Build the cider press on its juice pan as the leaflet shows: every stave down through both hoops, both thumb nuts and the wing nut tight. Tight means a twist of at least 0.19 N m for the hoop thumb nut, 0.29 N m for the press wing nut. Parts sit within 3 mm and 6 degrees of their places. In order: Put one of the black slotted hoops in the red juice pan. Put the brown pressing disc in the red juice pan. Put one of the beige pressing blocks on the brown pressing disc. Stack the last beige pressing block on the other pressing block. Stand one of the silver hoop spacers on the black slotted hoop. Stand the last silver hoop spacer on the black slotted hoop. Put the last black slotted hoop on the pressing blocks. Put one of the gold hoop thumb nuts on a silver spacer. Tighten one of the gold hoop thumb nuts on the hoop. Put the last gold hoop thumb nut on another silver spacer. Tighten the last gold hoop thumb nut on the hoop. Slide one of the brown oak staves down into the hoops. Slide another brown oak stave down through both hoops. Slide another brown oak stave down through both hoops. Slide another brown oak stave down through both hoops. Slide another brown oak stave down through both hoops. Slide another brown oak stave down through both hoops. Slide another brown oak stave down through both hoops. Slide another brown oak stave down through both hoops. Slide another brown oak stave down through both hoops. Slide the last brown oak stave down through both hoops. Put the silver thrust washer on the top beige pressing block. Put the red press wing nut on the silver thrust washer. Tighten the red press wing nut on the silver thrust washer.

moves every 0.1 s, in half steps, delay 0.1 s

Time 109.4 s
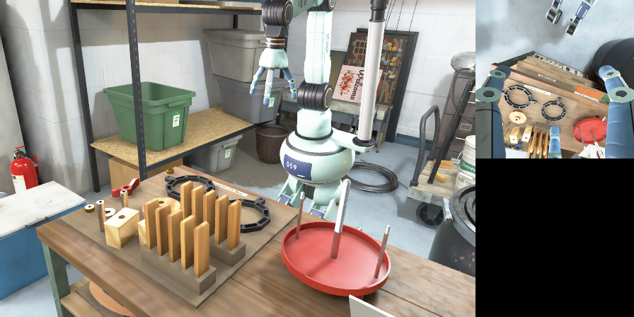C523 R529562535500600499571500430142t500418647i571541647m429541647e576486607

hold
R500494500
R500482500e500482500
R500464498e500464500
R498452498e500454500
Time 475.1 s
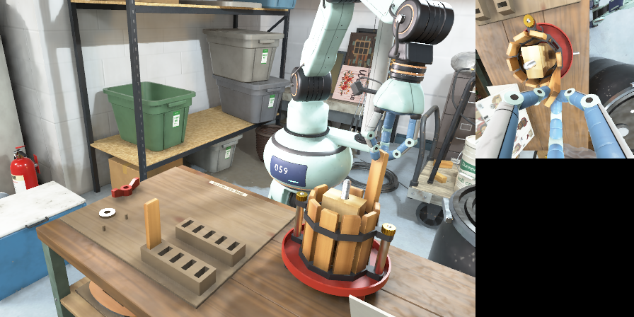C523 R577563415492600496596509526006t500484646i506507644m494507644e568480500

R498566500
R500572498
R500570500
R500560500
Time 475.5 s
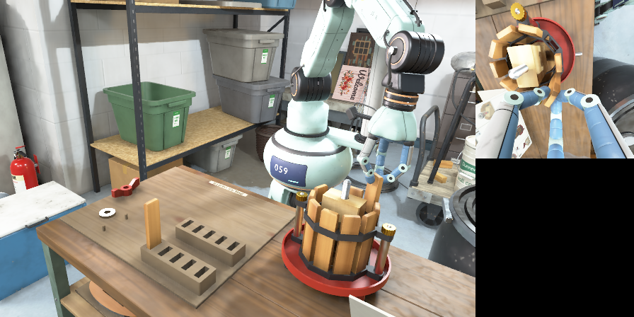C523 R576578415493600497596508526006t500484646i506507644m494507644e568483497

R500542500
R500530502498500504500
R502520500495500512500
R504512500495500520500
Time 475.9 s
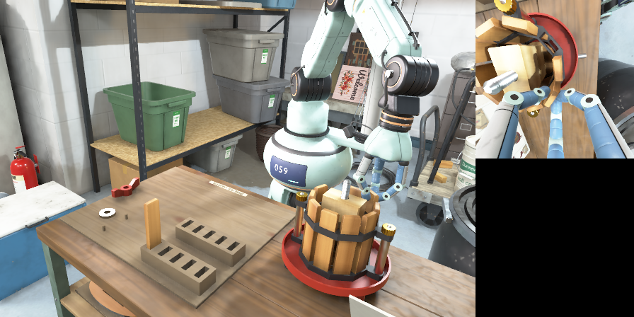C523 R576587415491599496596510526007t500484646i506507644m494507644e569485494

R502510500495500522500i488490491
R502508500495500522500
R500506500495500514500
R500502500498500506500
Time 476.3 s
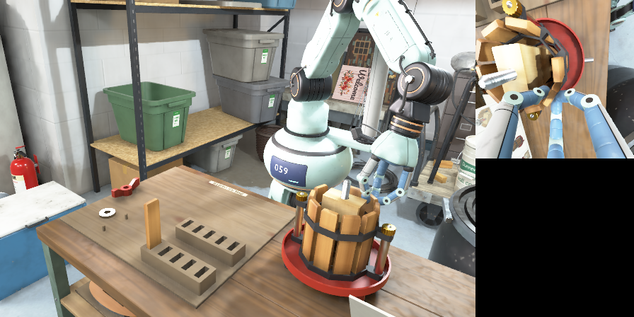C523 R577589415476597492593525525007t500483647i505507644m494507643e573486493

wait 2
Rt500516492m510491493
Rt500511494i495493495m505494496
Rt500502498i506500500m495500501
Rt500496499i513504502m487504503
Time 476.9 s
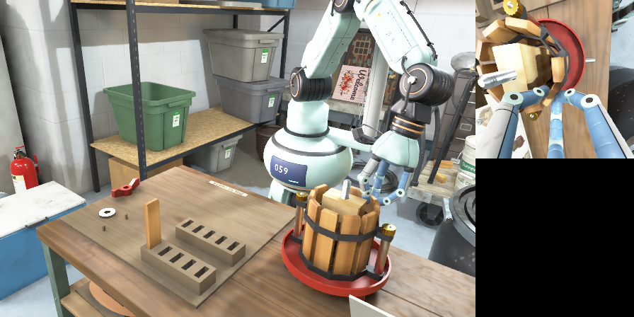C523 R577589415475597491593526525008t500482647i505507643m494507643e574486493

Rt500495500i513504504
Rt500495500i512504503m488504503
Rt500498500i505502501m495502501
hold
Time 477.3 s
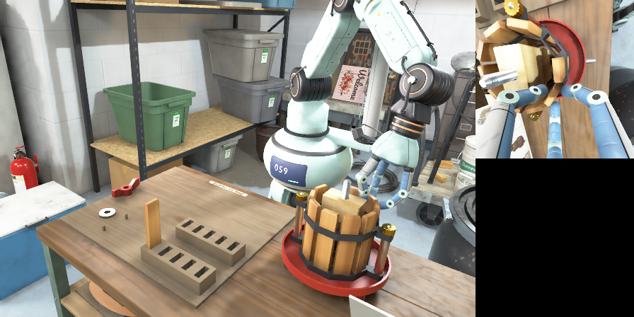C523 R577589415475596491593526525029t500477646i519511647m481511646e574486493

hold
Rm501500500
hold
hold
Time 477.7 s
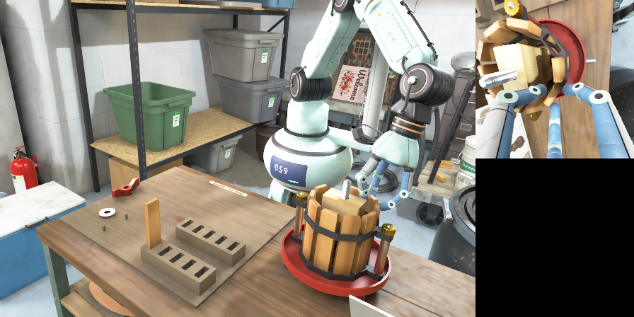C523 R577589415475596491593526525030t500477646i520511646m480511646e574486493

R500478500
R498452500
R490428502500502500500
R478416501500504498500
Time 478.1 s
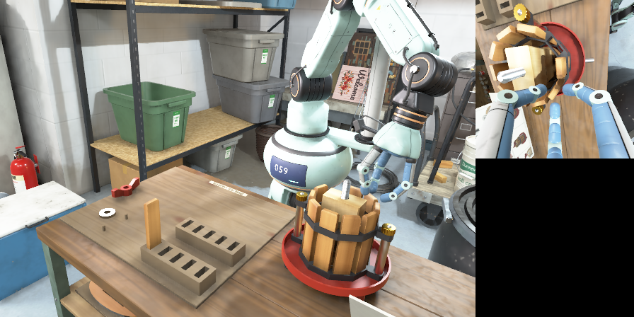C523 R576582415475596491593526525029t500477646i520511646m481511646e573484495

R454416500498510498500
R428426498494516500500
R402456501492522498500
R386484502492524498500
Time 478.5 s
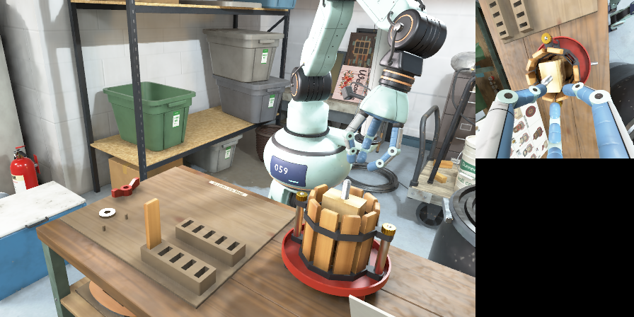C523 R564565414476596490595526515029t500477646i520511646m481511646e568479502

R378506500492526498500
R378518500490526498500
R378524502490526498500
R380524502490526498500
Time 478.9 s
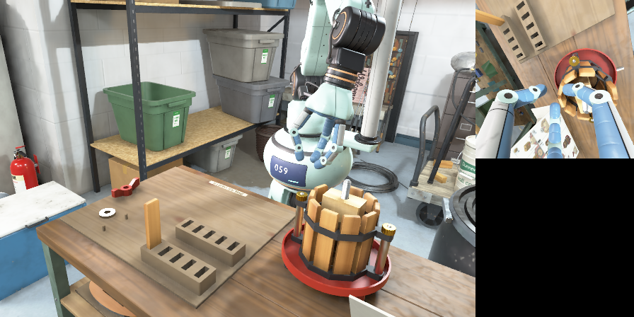C523 R537567414477597489597523495029t500477646i520511646m481511646e558478503

R378526502490526498500
R380524502490524498500
R380524502492526498500
R380524500492526498500
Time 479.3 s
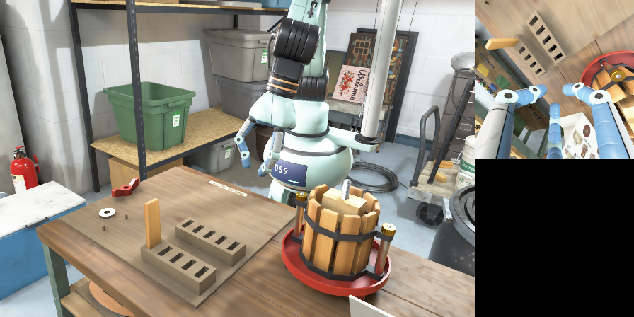C523 R507572414477596487594518472029t500477646i520511646m481511646e545482500

R380526500490526498500
R378526502490526498500
R378524502490526498500
R382524500490524498500
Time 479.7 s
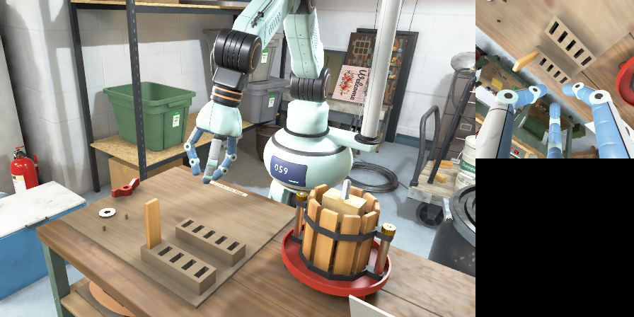C523 R480578414478596485587513453029t500477646i520511646m481511646e532490496

R394530503492522498500
R408534504494518498500
R434532503496510500500
R460528502
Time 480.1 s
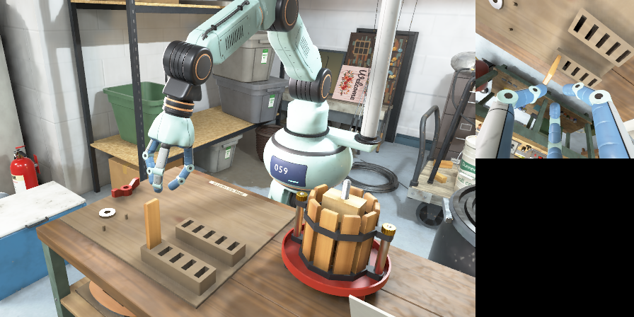C523 R460585414478596484580508441029t500477646i520511646m481511646e521501493

R482516501498500502500
hold
hold
hold
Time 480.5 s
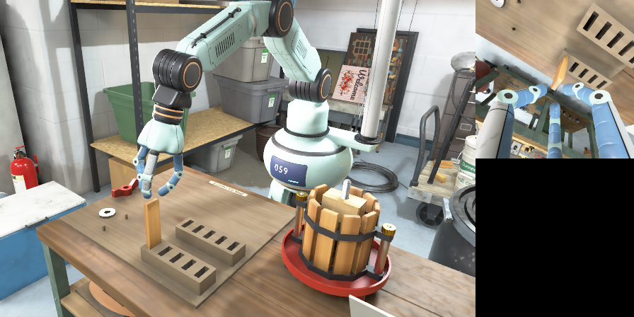C523 R457587414477596483580508441029t500477646i520511646m481511646e519502493

R502520500t500496500i504502500m496502500
R502540500
R502546498i503502500
R502538500498498500500
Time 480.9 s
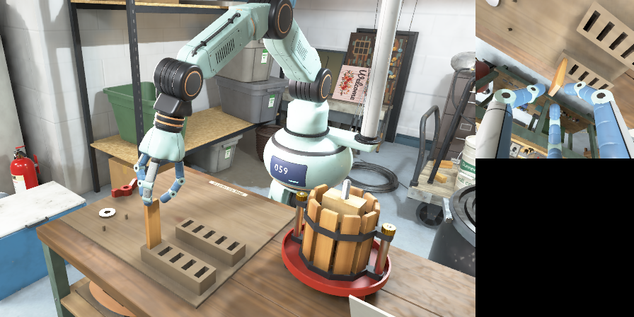C523 R458594414477596483580509441037t500474646i523513646m477513646e519504491

R502522500
hold
R500500500
hold
Rt500504500i496498500m504498500
hold
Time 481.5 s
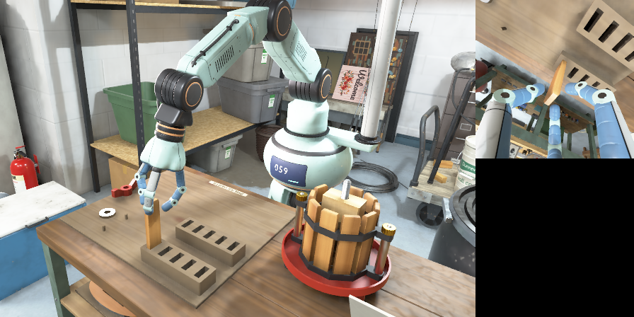C523 R458596414477596482581508442038t500473646i523514646m477513646e518505491

Rt500504500i496498500m504498500
Rt500504500i496498500m504497500
Rt500504500i496498500m504497500
Rt500504500i496497500m504497500
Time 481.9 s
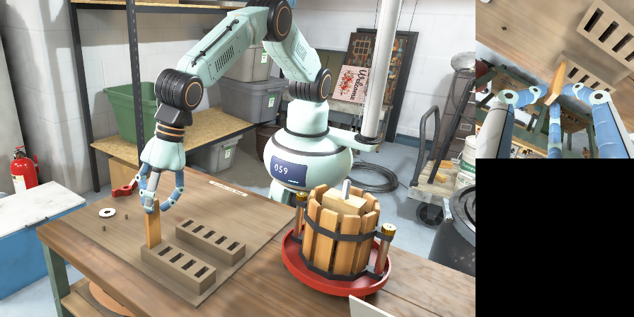C523 R458596414477596482581508442026t500479646i519511647m482510647e518505491

Rt500504500i496497500m504498500
Rt500504500i496497500m504498500
Rt500499500i496497500m505498500
Ri495497500m500499500
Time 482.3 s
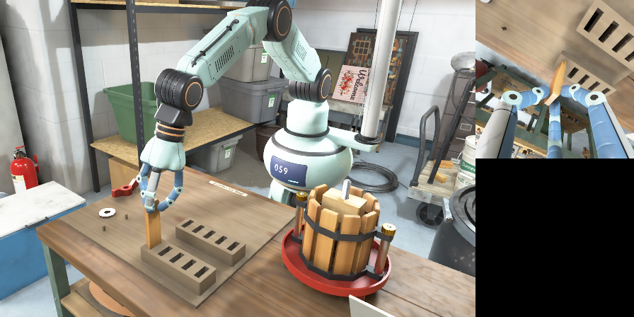C523 R458596414477596482581508442018t500483647i515509647m486508647e518505491

Ri495497500
Ri495497500
Ri494496499
Ri494496499m500501500
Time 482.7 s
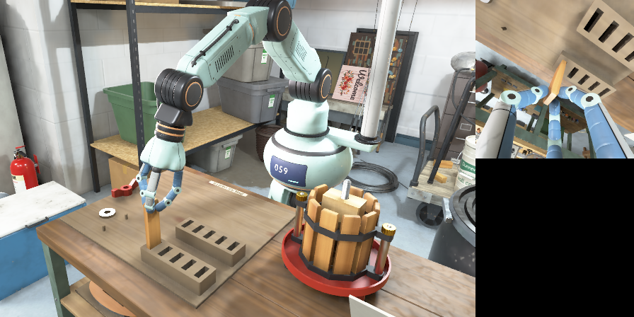C523 R458596414477596482581508442016t500480647i510507648m486507647e518505491

Ri497498498m502499499
Rt500507497i492494494m509495495
Rt500513494i486490489m516491491
Rt500516492i483488487m517490489
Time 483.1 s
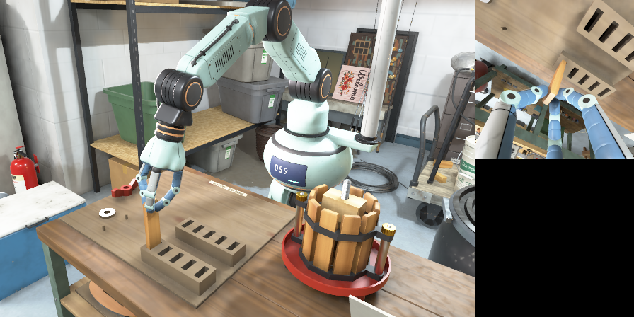C523 R458596414478596482581508442011t500480647i506505646m489506646e518505491

Rt500515493m514492491
Ri485489489
hold
hold
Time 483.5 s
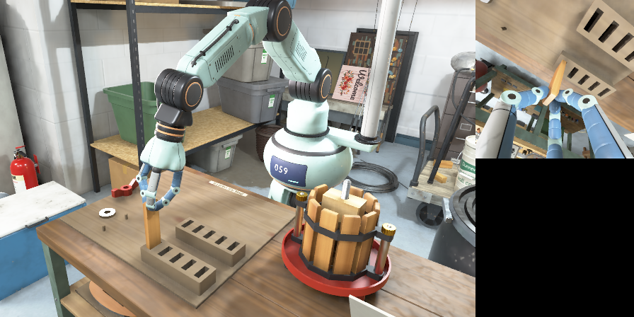C523 R458596414478596482581508442006t500482646i504505645m493505644e518505491

R500476500
R500446500500502500500
R506418502500508498500
R516404503498518494500
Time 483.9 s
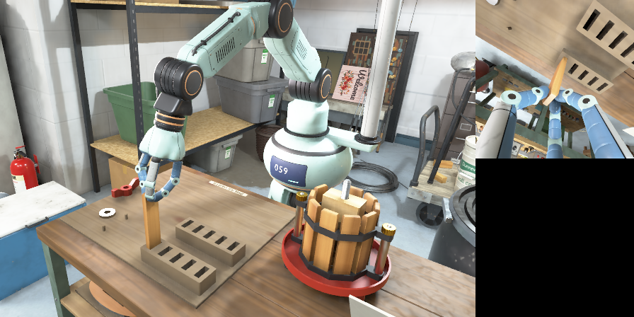C523 R458589414478596482580508441006t500482646i504505645m493505644e519503492

R540414506491544488500
R561436513487572479500
R573448516487586475500
R579454516487592473500
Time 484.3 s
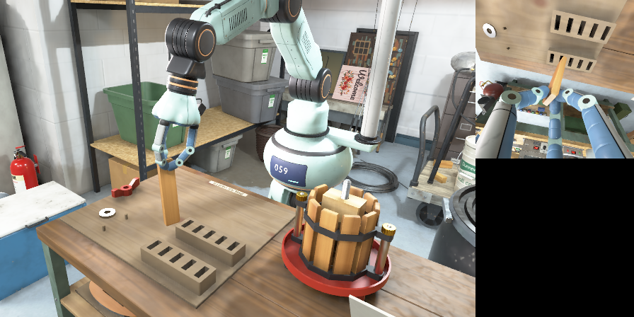C523 R468571416482597483550494414006t500482646i504505645m493505644e525494497

R579458516489592473500
R579458518491594472500
R579460516493596472500
R579462516495594474500
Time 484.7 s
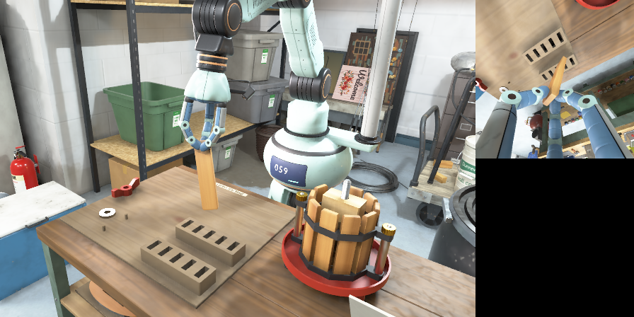C523 R486562420491598485480483403006t500482646i504505645m493505644e533484503

R581466516497594474500
R581468516499596474500
R579470514503594474500
R581472514503596474500
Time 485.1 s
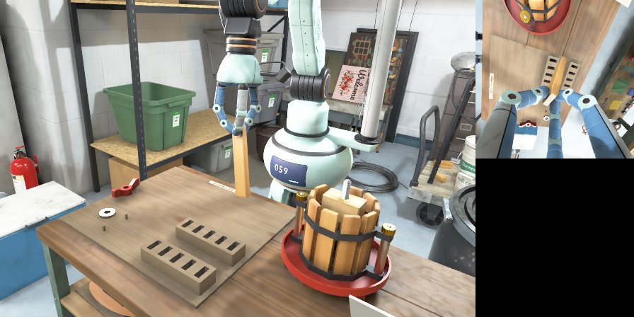C523 R504554424499599486419492442006t500482646i504505645m493505644e540478509

R579476514505596476500
R579476514507594476500
R578480512509594476500
R580484512513596475500
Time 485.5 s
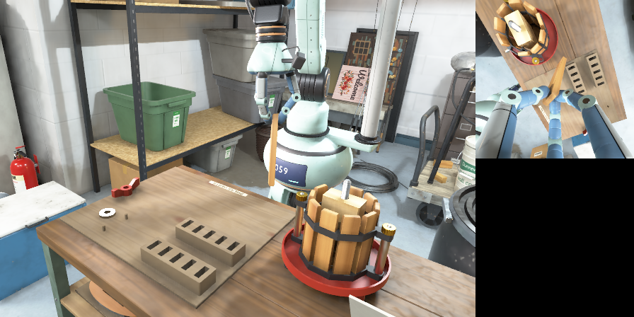C523 R522549428508599488401510510006t500482646i504505645m493505644e546473514

R582486512515594477500
R580486512515594479500
R578486512517594479500
R578490510519594477500
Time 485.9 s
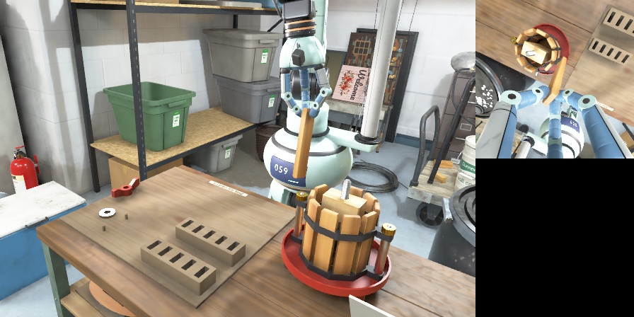C523 R542545431518598489443519580006t500482646i504505645m493505644e552470520

R578502506521588479500
R570514499521580481500
R555534489515558487500
R535550482508536490500i486488489
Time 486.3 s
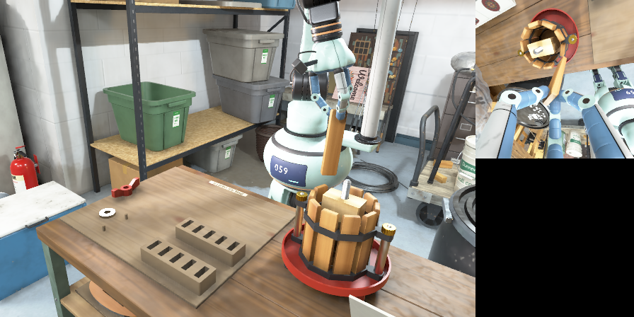C523 R556547431525596490494511599006t500482646i504505645m493505644e555469521

R519550481504518494500
R509540484502508498500
R504522492
hold
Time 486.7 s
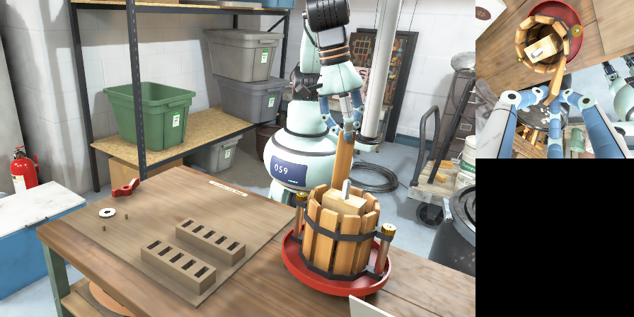C523 R560557428527596491508508599006t500482646i504505645m493505644e555471516

R500500500
hold
hold
hold
R498510504498494502500
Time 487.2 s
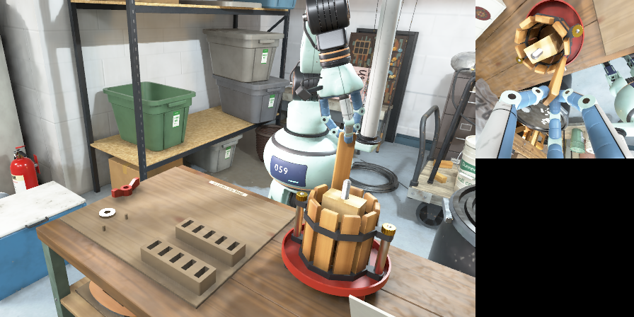C523 R560558428527596490508508599006t500482646i504505645m493505644e555471516

R496520506496490504500
R496524504498492502500
R498522502
R500512500
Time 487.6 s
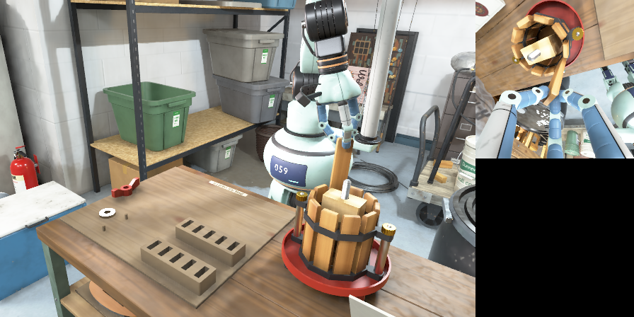C523 R560562429526596490502510600006t500482646i504505645m493505644e555471515

hold
R500500500
hold
hold
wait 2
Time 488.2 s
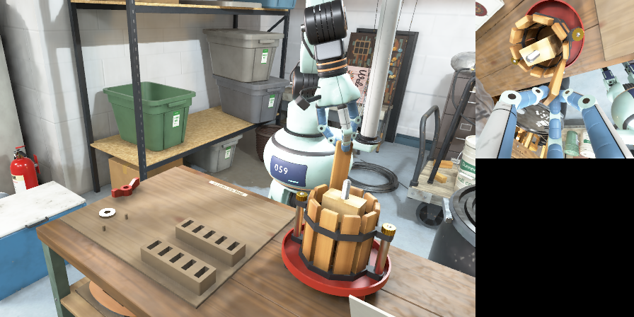C523 R559563428526596490502510600006t500482646i504505645m493505644e555472515

hold
R500524500
R502550500500502500500
R502566500
R500570500500502498500
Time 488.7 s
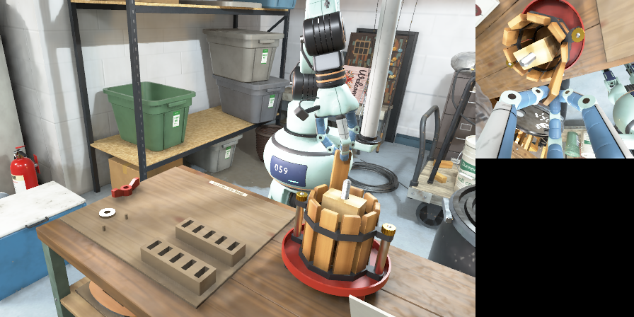C523 R560570428526596490503509600006t500482646i504505645m493505644e555473513

R500570500
R500562500
R502546500
R502530502496502500500
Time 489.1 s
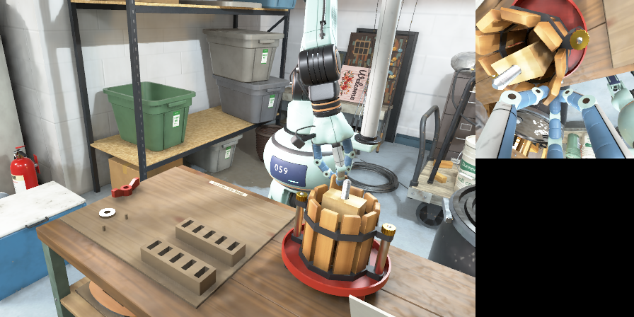C523 R560584428527596491504509600006t500482646i504505645m493505644e553476507

R502518502486500501500
R502518504480500501500i485489489
R502520502478500501500
R502520502480500503500
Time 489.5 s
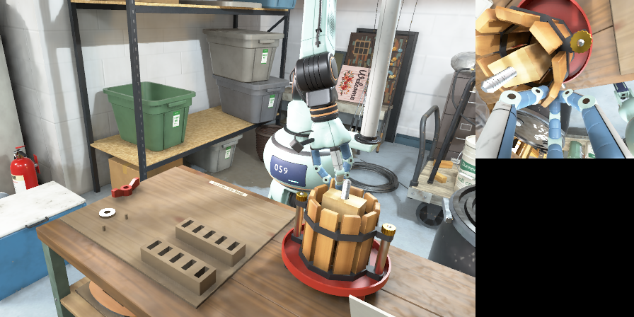C523 R560587428527594480504520598006t500481646i503505644m493505644e553475508

R500514502488500503500
hold
R500508498498500500500
hold
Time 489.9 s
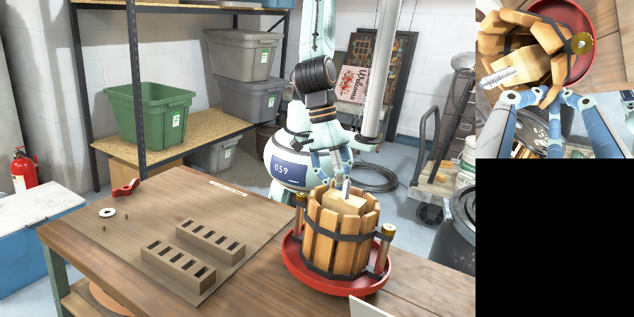C523 R560588429526593472503528596007t500481646i502505644m492504644e553474511

hold
R502498498
R500490498
R500490498500500496500
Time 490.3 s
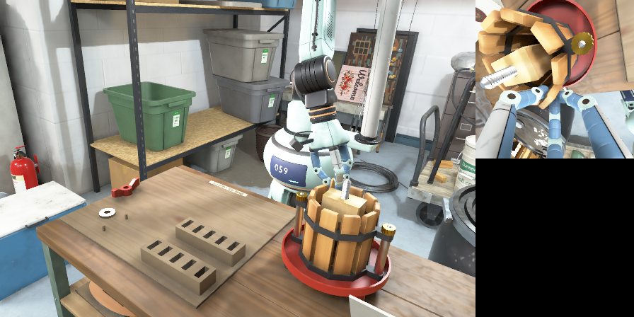C523 R560588429526593472504528596007t500481646i502506645m492505644e554474511

R498494500498500494500
hold
R498498498
hold
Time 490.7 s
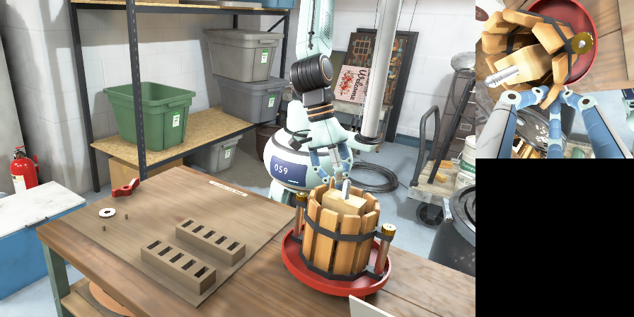C523 R560587429528592472504528596007t500482646i503506645m492505644e553474511

hold
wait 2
R498500498500500496500
hold
R498500496498500496500
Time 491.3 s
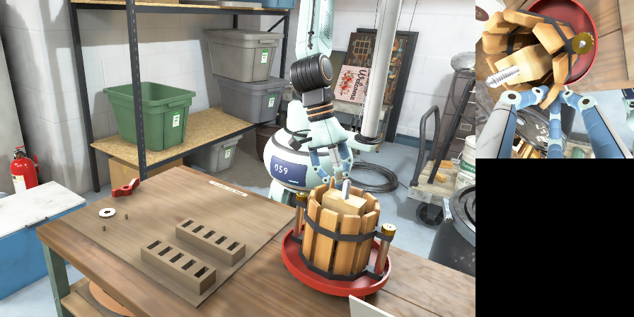C523 R560587428529592473504527596007t500482646i503506645m492505644e553474511

hold
hold
R500510498
R500518498
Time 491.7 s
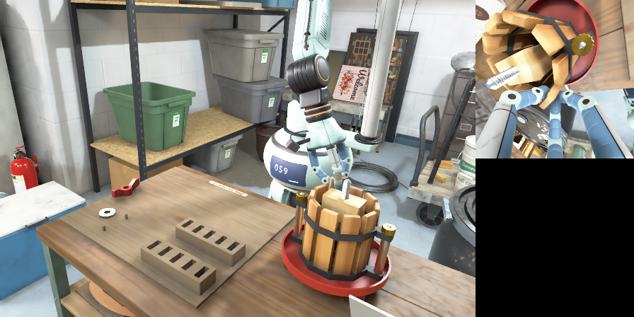C523 R559587428531591472505528596007t500482646i503506645m492505644e552474510

R500514498
hold
R502502500
hold
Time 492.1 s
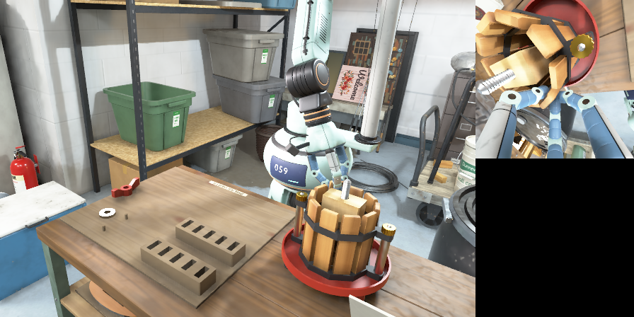C523 R559589428531591472505528596007t500481646i502506645m492505644e552475509

Rt500511495i490490492m510494494
R500502500t500504498i496497497m504498498
R500502502t500499500i501501500m499501500
R500500504t500497500i503502500m497502500
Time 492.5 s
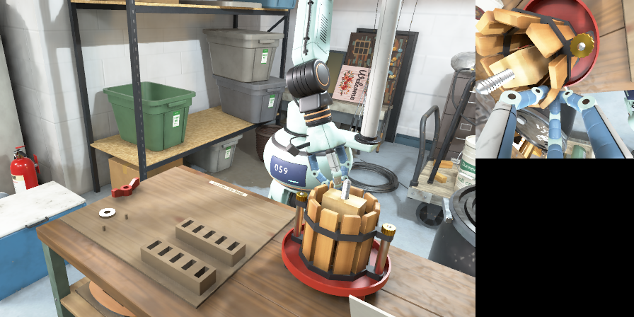C523 R559590428531591472505528596008t500481646i503506645m491506644e552475509

Rt500495500i504502500m496502500
Rt500494500i513505501m493504501
Ri513504501m493504502
Rt500501500m494503502
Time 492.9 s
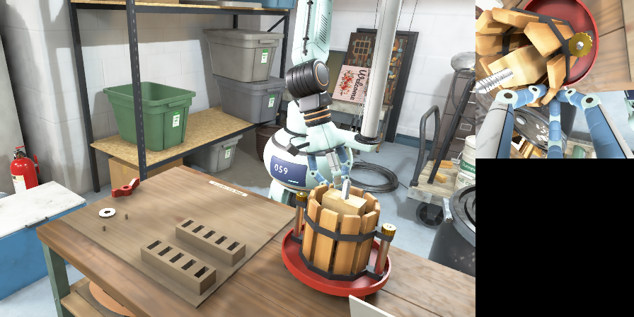C523 R559590429531591472505528596018t500476646i508509645m487508644e552475510

Rt500504500i506501501
R500496500
R500474500
R500450498
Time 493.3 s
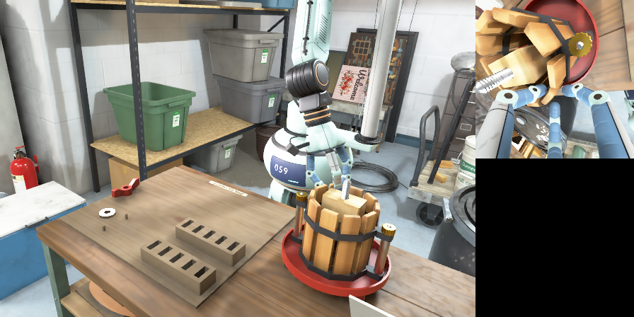C523 R559589429531591472505528596028t500478646i519511647m482511646e552474511

R500442500
R500450500
R500472500
R500490500
